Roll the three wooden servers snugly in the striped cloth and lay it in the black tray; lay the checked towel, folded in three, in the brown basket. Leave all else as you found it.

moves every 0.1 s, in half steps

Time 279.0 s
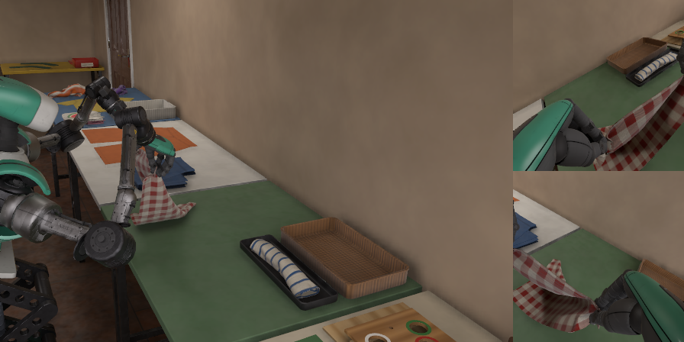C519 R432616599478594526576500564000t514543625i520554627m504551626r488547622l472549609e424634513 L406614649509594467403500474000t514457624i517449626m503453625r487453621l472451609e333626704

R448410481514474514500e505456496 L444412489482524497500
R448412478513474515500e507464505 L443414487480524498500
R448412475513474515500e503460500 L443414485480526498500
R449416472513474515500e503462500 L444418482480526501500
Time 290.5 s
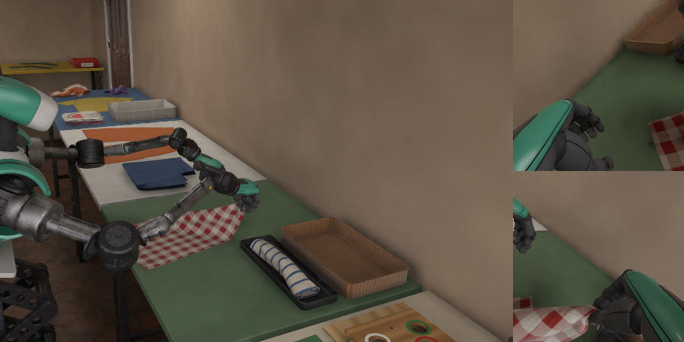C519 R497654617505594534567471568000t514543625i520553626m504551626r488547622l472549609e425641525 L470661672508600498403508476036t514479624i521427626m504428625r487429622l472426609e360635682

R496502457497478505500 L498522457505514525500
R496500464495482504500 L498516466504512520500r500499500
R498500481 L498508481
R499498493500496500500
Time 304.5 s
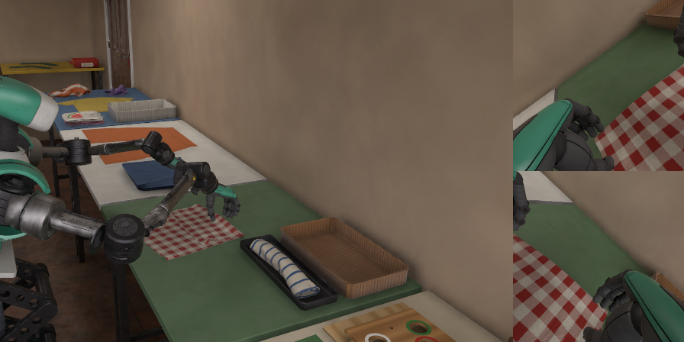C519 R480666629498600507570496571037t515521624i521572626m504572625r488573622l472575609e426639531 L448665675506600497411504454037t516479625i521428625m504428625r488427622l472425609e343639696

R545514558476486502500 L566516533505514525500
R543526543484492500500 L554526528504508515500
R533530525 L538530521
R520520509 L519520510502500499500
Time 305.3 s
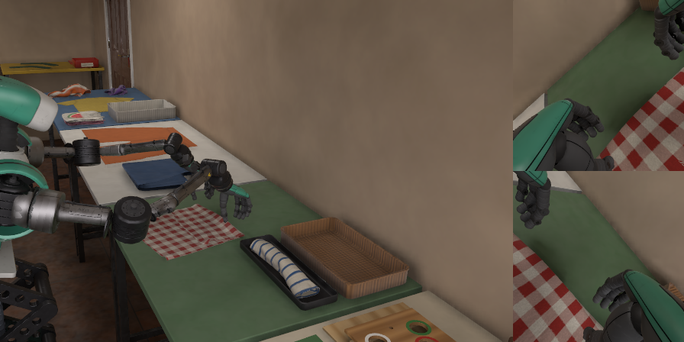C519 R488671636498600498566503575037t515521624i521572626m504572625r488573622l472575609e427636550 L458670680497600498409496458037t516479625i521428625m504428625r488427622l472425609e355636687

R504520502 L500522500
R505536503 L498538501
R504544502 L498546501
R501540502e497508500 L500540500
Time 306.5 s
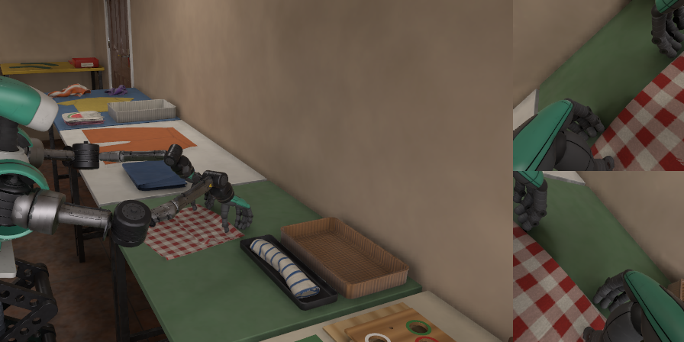C519 R489681637498600498566503575037t515521624i521572626m504572625r488573622l472575609e426639551 L458680680497600499409497458036t516479625i521428625m504428625r488427622l472425609e354640687

R500508500 L500508500
R502510499 L500512500
R502512499
hold
Lt499499499
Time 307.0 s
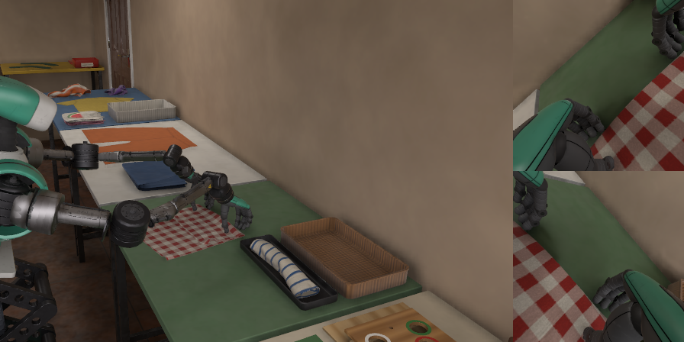C519 R489681637498600499566502575036t515521624i521572625m504572625r488573622l472575609e426639551 L458680680498600499409498458036t515479624i521428625m504428625r488427622l472425609e353640687

hold
Rt500501500m500501500
hold
Rt500503500i500497500m500498500r500497500l500497500 Lt500498500i500502500m500502500r500503500l500502500
R496512495500500500500t500505500i500495500m500495500r500495500l500494500 L495510497500500500500t500496500i500504500m500505500r500505500l500505500
R494512492t500505500r500495500 L489510496502500496500r500505500
R494512489500500500500t500505500i500494500m500495500r500495500l500495500 L489510496t500497500m500505500r500505500l500505500
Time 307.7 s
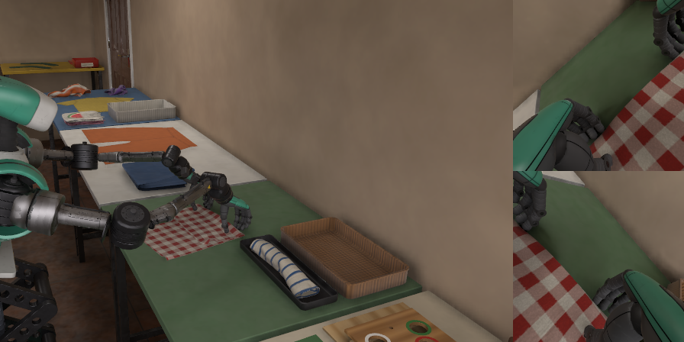C519 R488681637499600499566502575031t515523624i521570626m504569625r488569622l472571609e426640549 L458681680500600499409499458032t515476624i521428625m504431625r488431622l472428609e352641688

R496510493t500504500i500495500m500495500r500495500l500495500 L492510496t500498501i500505500m500505500r500505500l500505500
R498510494t500503500i500494500m500495500r500495500l500495500 L495510497t500499501i500504500m500505500r500505500l500505500
R498512494t500503500i500494500m500495500r500495500l501495500 L495512497t500499501i500504500m500505500r500505500l500506500
R496512495t500503500i500494500m500495500r500495500l501495500 L494512499t500498501i500505500m500505500r500505500l501506500
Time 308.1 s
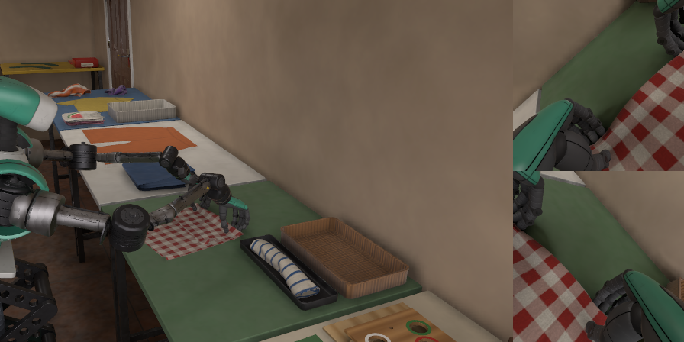C519 R487681635499600499566501575018t515530624i521563626m504562625r488563622l472564609e426640547 L456681679501600500409500458019t514469624i521434625m504437625r488438622l472435609e351641689

R495512494t500503500i500493499m500495500r500495500l500495500 L494512499t501498501i500505500m500505500r500505500l501506500
R495512494t500503500i500492499m500495500r500495500l500495500 L493512498t500498501i500505500m500505500r500505500l500506500
R496512493t500503501i500493500m500495500r500495500l500495500 Lt500497501i500505500m500505500r500505500l500506500
Rt500502501i500494500m500494500r500495500l500495500 L494512499t500498501i500505500m500505500r500505500l500506500
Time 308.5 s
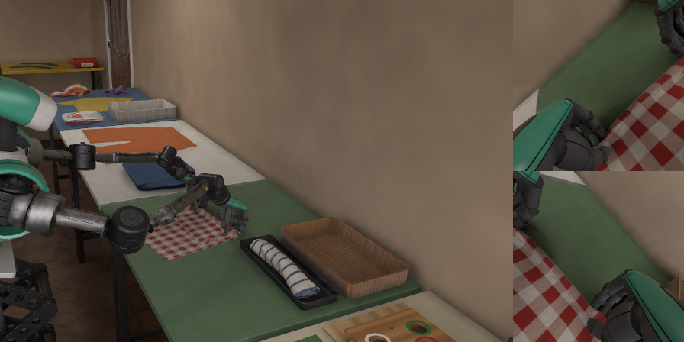C519 R486681634499600500566501575009t515534624i521557626m504558626r487556622l472558609e426641546 L455681678501600500409500458008t515464624i521439626m504443626r488444622l472443609e350642690

R499512496t500503500i500493499m500494499r500495500l500495500 Lt500497501i500506500m500506500r500505500l500506500
Rt500504500i500491498m500494499r500494500l500495500 Lt500496500i500506500m500506500r500505500l500506500
R500514497t499505500i500491498m500494499r500494500l500495500 L498512501t500495500i500507499m500506499r500505500l500505500
Rt499500500i499496499m500494500l500495500 Lt500494500i500508499m500506499r500505500
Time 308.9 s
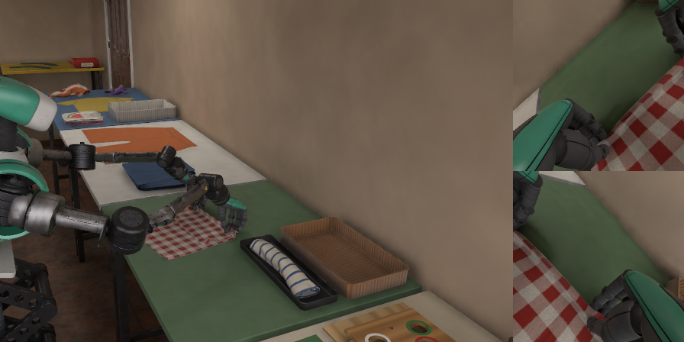C519 R486681634499600500566501575004t516536625i522555627m504553626r487550622l472552609e426641545 L454680678501600500409500458000t515461625i521444626m504448626r488450622l472450610e350642690

Rt499503499i499494498m500498499 Lt500498500i500508499
Rt500513496i498489496m501495497 Li500509498m500503499
Rt502524492i499485494m501494496 Lt501489497m501505498
R500514497t503530488i498482493m501491496 Lt502478492i499511496m501507496
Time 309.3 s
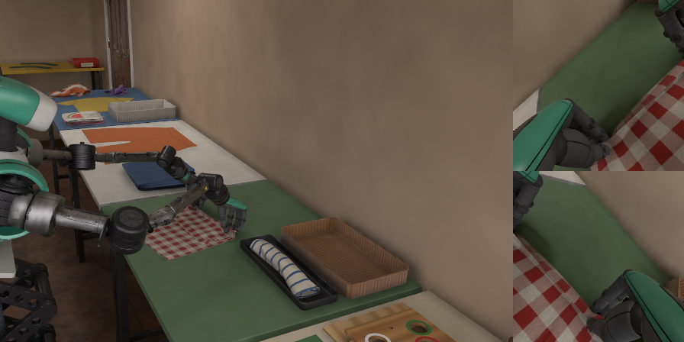C519 R486681634499600500566501575003t515534625i521552626m504551626r487547622l472549609e426641546 L454680678501600500409501458000t515463626i522448626m503449627r488453622l472451610e350642690

Lt503469488i498515494m501510495
Lt503468486i497516493m501511494
Rt501529488
Li498517493
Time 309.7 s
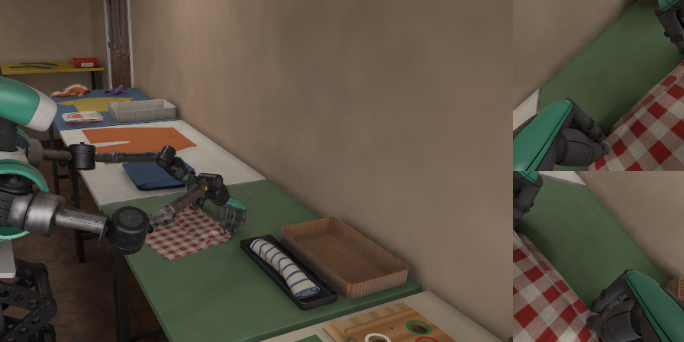C519 R486681634499600500566501575000t517536625i524549625m504550626r487547622l472549609e426641545 L454680678501600500409501458000t514460625i517447626m503449627r488453622l472451610e350642690

Rt501529488
Li503518493
hold
R502508499 L500506503
R502496499 L500496503m501511495
R502486499m500492496 L501484502
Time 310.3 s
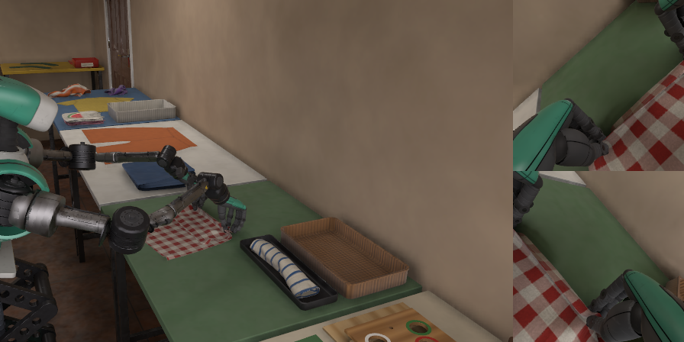C519 R486680634498600499566502575000t517537625i524550626m504550626r487547622l472549609e426640545 L454680678500600499409500458000t515460625i518447626m503449627r488453622l472451610e350642690

R502480499 L501476502
R502480499m501492496 L500480500
R499488498i495484493 L497490500
hold
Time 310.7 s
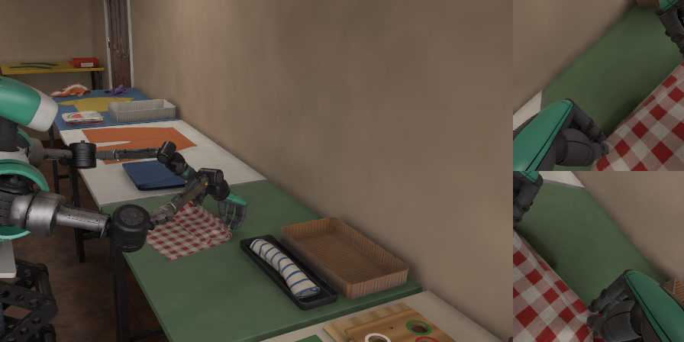C519 R486677634498600499566502575000t516537625i523550626m504549625r487547622l472549609e426639545 L454676678500600500409500458000t515460625i518447626m503450627r488453622l472451610e350640690

hold
hold
hold
R497488497509508498500 L497488500498500494500
R495474494517518496500 L496476501495498488500
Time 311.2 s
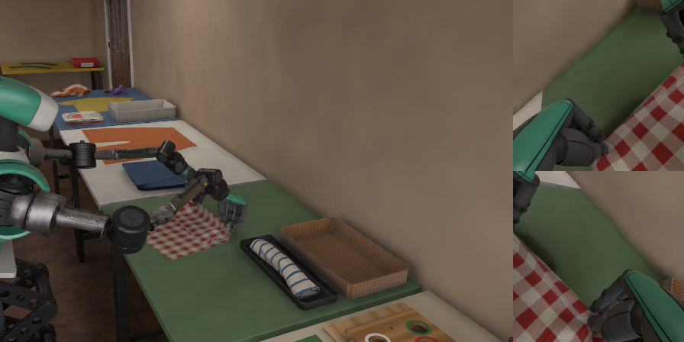C519 R486676634499600503569498572000t516538625i521551626m504549625r487547622l472549609e426639544 L454675678503600498409502458000t515460625i518447626m503450627r488453622l472451610e349640691

R494466492522524495500 L493466501494498484500
R492462491523526494500 L492462499493498482500
R492456494523526494500 L493456501492498481500
R492446494523526494500 L495446504492496481500
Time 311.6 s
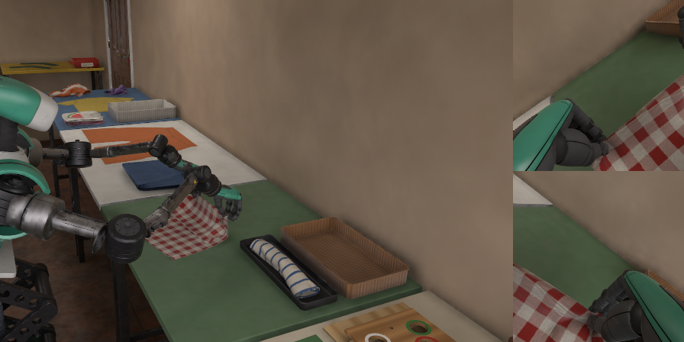C519 R484667633506598519581484557000t516537625i521551626m504549625r487547622l472549609e426641536 L453666678516599494411512456000t515460625i518447626m503450627r488453622l472451610e344641694

R495428497522522495500 L501426507493498482500
R497408500517518496500e506476492 L505408509496498485500e499470511
R501396504510510497500e511462507 L507396512498498488500e508458506
R502394509506504498500e511456520 L510394515499500493500e516456500
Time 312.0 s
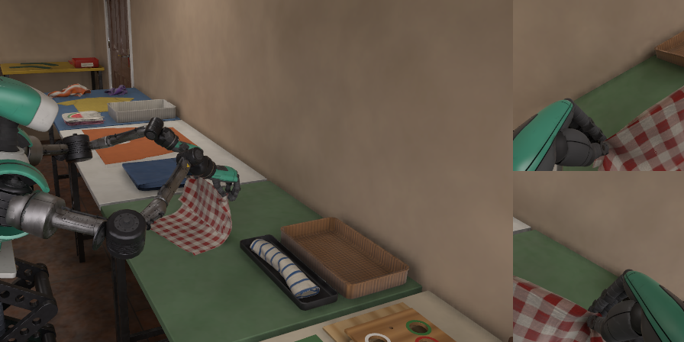C519 R484648634512595529586476546000t516537625i521551626m504549625r487547622l472549609e427637534 L455647680526596491413519454000t515460625i518447626m503450626r488453622l472451610e343636697

R503394510 L514394517501500494500e523454494
R506394511502500499500 L516394516503500495500e525452490
R507394512502500496500 L518394516503500495500e527450486
R509394514503500495500 L521394519504502492500e527448483
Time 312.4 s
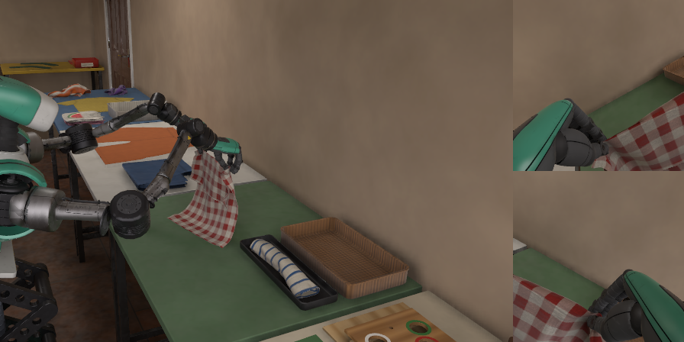C519 R486626636514594530585473545000t516537625i521551626m504549625r487547622l472549609e429627540 L459625684529595493414523455000t515460625i518447626m503450626r488453622l472451610e349625695

R513396515503500495500 L524398519504502492500e529446479
R515396519503500495500 L525398521502500490500e525446477
R517402517503500495500 L525400521502500490500
R516406516503500495500 L525406521505500491500
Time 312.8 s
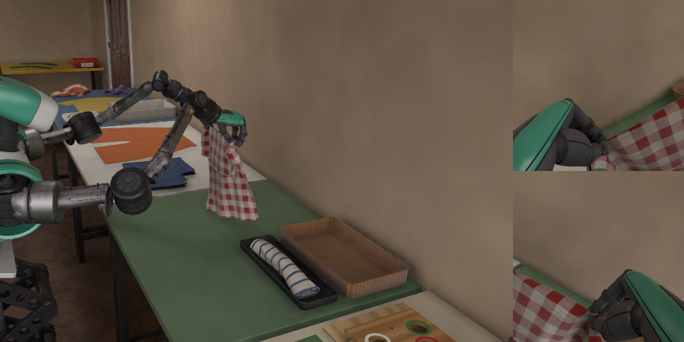C519 R489605640516593533584470544000t516537625i521551626m504549625r487547622l472549609e428615549 L464604688535594494415529456000t515460625i518447626m503450626r488453622l472451610e354614690

R510426512503500495500 L520426515504500492500
R506448508 L513448510
R504474505 L507474505502498496500
R501490502
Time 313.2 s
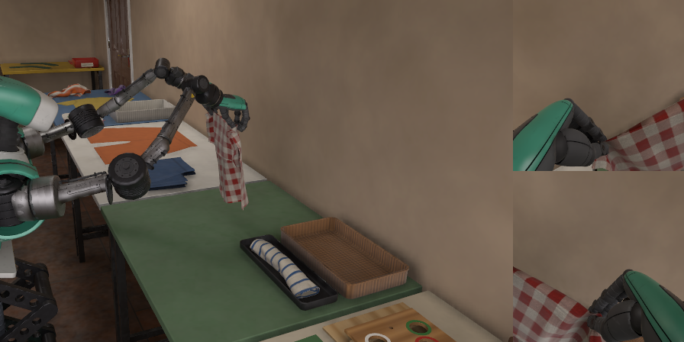C519 R491595642518593533584468544000t516537625i521551626m504549625r487547622l472549609e426608555 L467594690538592496416533456000t515460625i518447626m503450626r488453622l472451610e358606684

R500498500502500499500 L500500500
hold
hold
hold
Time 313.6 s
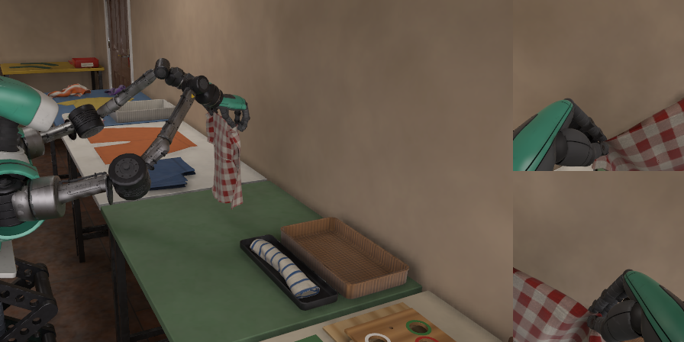C519 R491595642518592534584467544000t516537625i521551626m504549625r487547622l472549609e426608555 L467594690538592496416533456000t515460625i518447626m503450626r488453622l472451610e358607685

hold
hold
hold
hold
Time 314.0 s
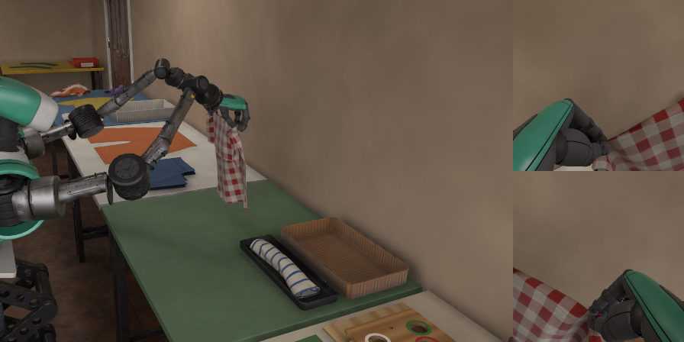C519 R491595642518592534584467544000t516537625i521551626m504549625r487547622l472549609e426608555 L467594690538592496416533456000t515460625i518447626m503450626r488453622l472451610e358607685

hold
hold
hold
hold
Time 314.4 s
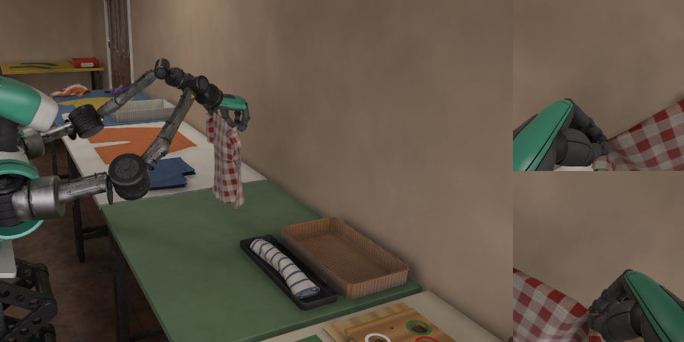C519 R491595642518592534584467544000t516537625i521551626m504549625r487547622l472549609e426608555 L467594690538592496416533456000t515460625i518447626m503450626r488453622l472451610e358607685

hold
B501498500
B502492500
B505483500
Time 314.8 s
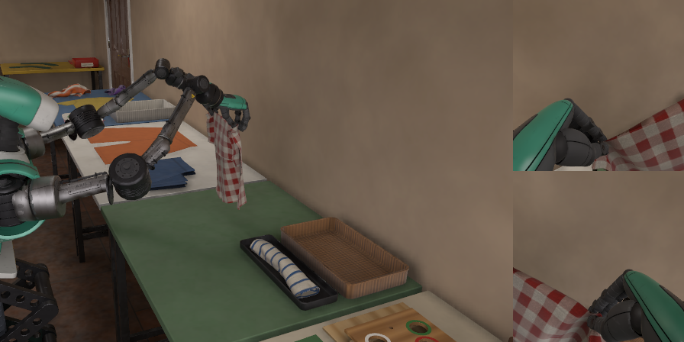C519 R492595641519592534584467544000t516537625i521551626m504549625r487547622l472549609e427608554 L467594689539592496416533456000t515460625i518447626m503450626r488453622l472451610e359607684

B508474500
R506502492 B511465500
B514457500
B516449500
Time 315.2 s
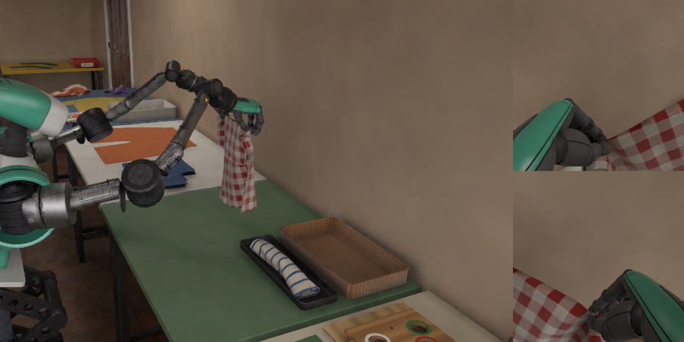C519 R504595629518592534584467544000t516537625i521551626m504549625r487547622l472549609e437608544 L479594678538592496416533456000t515460625i518447626m503450626r488453622l472451610e369607674

B518444500
B519439500
B520436500
B521432500
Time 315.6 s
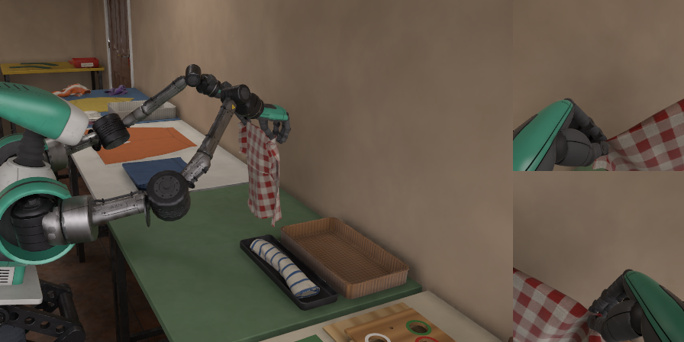C519 R523595610518592534584467544000t516537625i521551626m504549625r487547622l472549609e456608525 L499595658538592496416533456000t515460625i518447626m503450626r488453622l472451610e387607655

B522431500
B522431500
B521433500
B520435500
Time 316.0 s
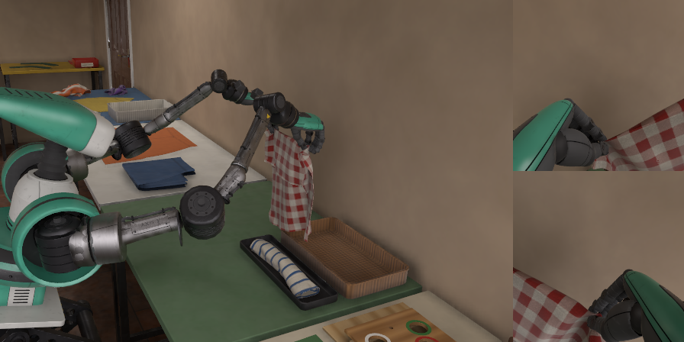C519 R545596588518592534584467544000t516537625i521551626m504549625r487547622l472549609e477608504 L520595637538592496416533456000t515460625i518447626m503450626r488453622l472451610e409607634

B519439500
B518443500
B516449499
B514456499
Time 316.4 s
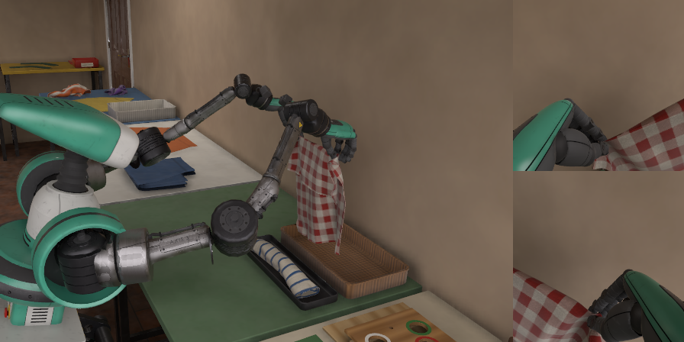C519 R562596571518592534584467544000t516537625i521551626m504549625r487547622l472549609e495608486 L538595619538592496416533456000t515460625i518447626m503450626r488453622l472451610e427607616

B511465500
B508473500
R494496505499500498500 B505482500
B503491500
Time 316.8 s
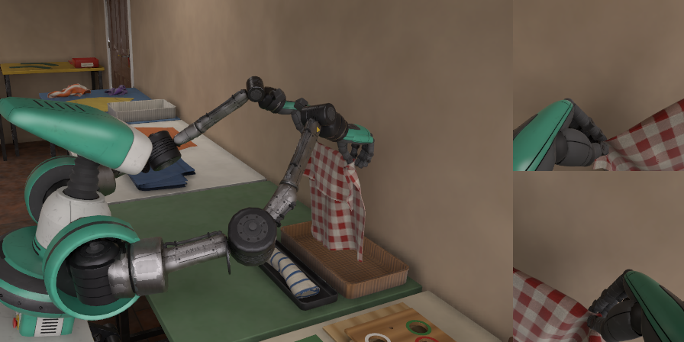C519 R569596563518592534584467544000t516537625i521551626m504549625r487547622l472549609e504608477 L545595612538592496416533456000t515460625i518447626m503450626r488453622l472451610e436607607

hold
R495498504
hold
hold
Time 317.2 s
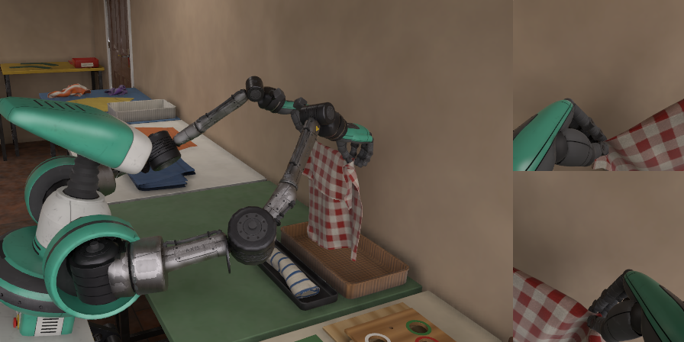C519 R569595564519592534583467544000t516537625i521551626m504549625r487547622l472549609e504608477 L545595613538592496416533456000t515460625i518447626m503450626r488453622l472451610e436607607

hold
hold
hold
hold
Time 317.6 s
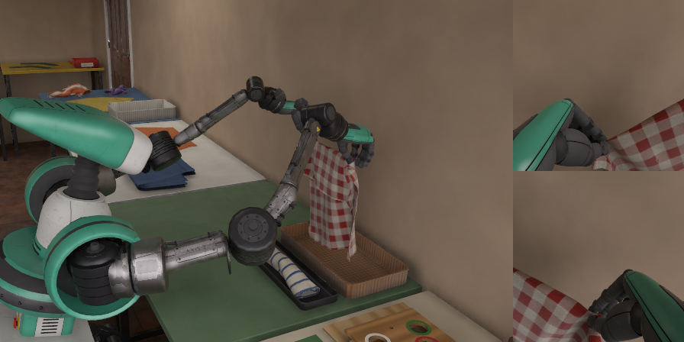C519 R569595564519592534584467544000t516537625i521551626m504549625r487547622l472549609e504608477 L545595612538592496416533456000t515460625i518447626m503450626r488453622l472451610e436607607

hold
hold
hold
hold
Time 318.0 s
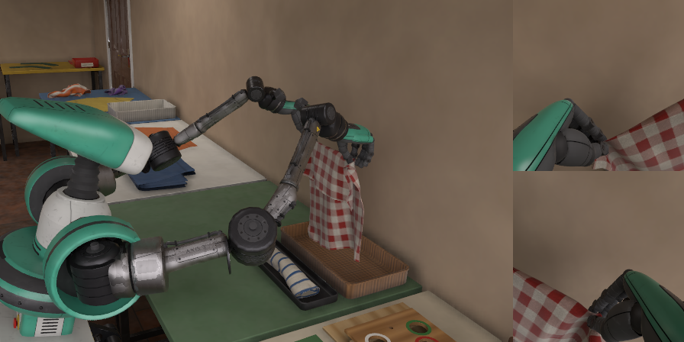C519 R569595564519592534584467544000t516537625i521551626m504549625r487547622l472549609e504608477 L545595612538592496416533456000t515460625i518447626m503450626r488453622l472451610e436607607

hold
hold
hold
hold
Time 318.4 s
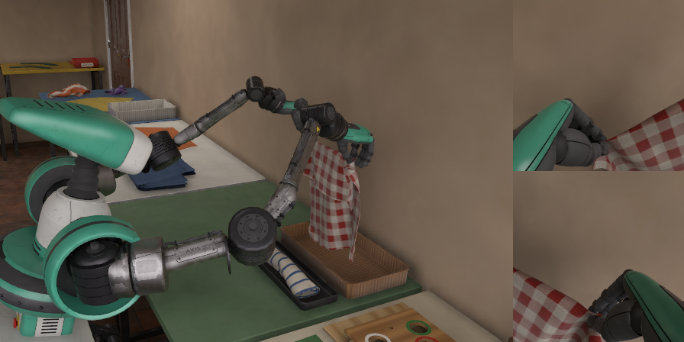C519 R569595564519592534584467544000t516537625i521551626m504549625r487547622l472549609e504608477 L545595612538592496416533456000t515460625i518447626m503450626r488453622l472451610e436607607

hold
hold
hold
hold
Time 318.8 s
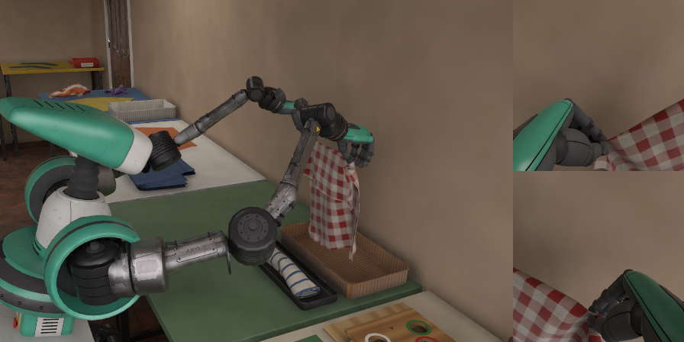C519 R569595564519592534584467544000t516537625i521551626m504549625r487547622l472549609e504608477 L545595612538592496416533456000t515460625i518447626m503450626r488453622l472451610e436607607

hold
R499524498 L497524497
R499550496 L498550494
R502572493501500502500 L501572492
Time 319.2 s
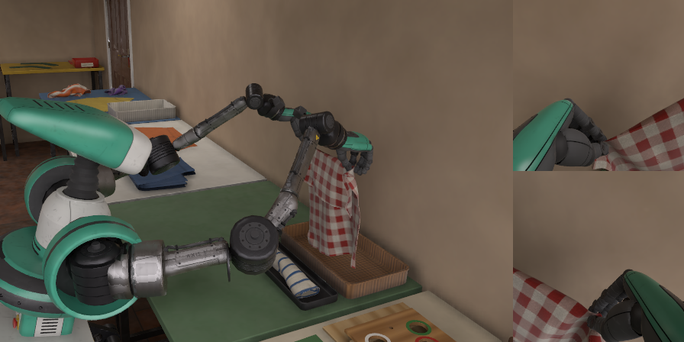C519 R569602563519592534584467544000t516537625i521551626m504549625r487547622l472549609e505612475 L545601611538592496416533456000t515460625i518447626m503450626r488453622l472451610e435610609

R503576495 L504576492
R508576501502498499500 L509574498500500497500
R515568506505498496500 L514568504501500494500
R526564512508498491500 L524564514504502489500
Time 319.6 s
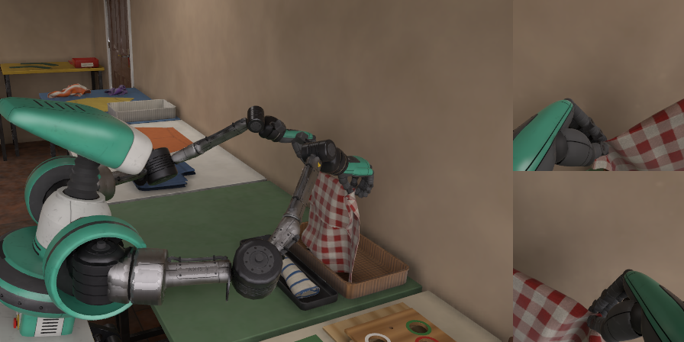C519 R572617564520591536583464544000t516537625i521551626m504549625r487547622l472549609e507622470 L547616612541591497417535456000t515460625i518447626m503450626r488453622l472451610e433620612

R536564519511500485500e500540490 L536564519504502483500e492538506
R546564524513500481500 L546564524508502478500
R551562528515498480500 L550562529508502475500
R553562529516498479500 L551562528510502474500
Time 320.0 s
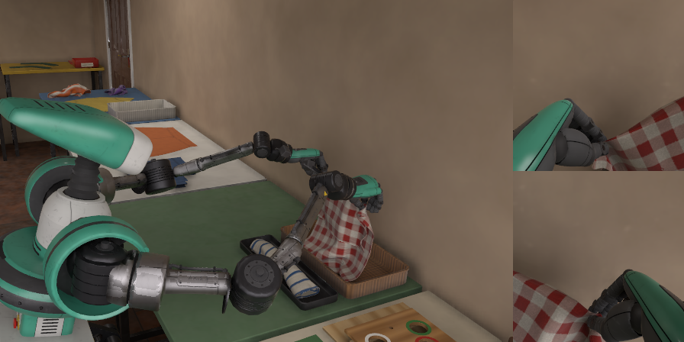C519 R582630569531584544577450541000t516537625i521551626m504549625r487547622l472549609e506630470 L558629617554584501423550460000t515460626i518447626m503450626r488453622l472451610e432629612

R554562528518498478500 L553562529510500474500
R554562528517498476500 L554562528510500474500
R553564526515498477500 L551562528510502474500
R546568524515500480500 L546566524509502477500
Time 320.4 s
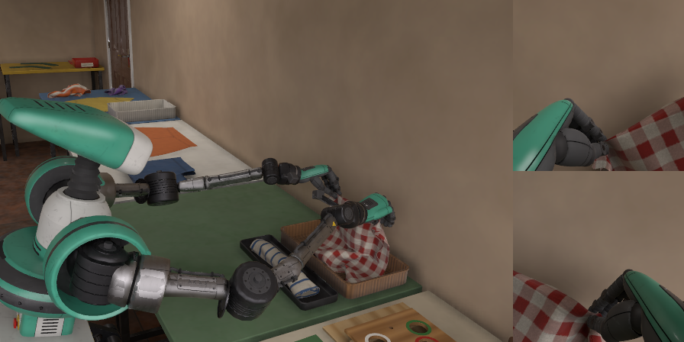C519 R594644575543573553567435536000t516537625i521550626m504549625r487547622l472549609e504638476 L569642623568573505433565465000t515460626i518447626m503450626r488453622l472451610e436636607

R535570520513500484500 L535570520508500481500
R508568506503500495500 L508568504502500493500
R482562491495502507500 L481564490496500508500
R464550478488504517500 L464548481492498519500
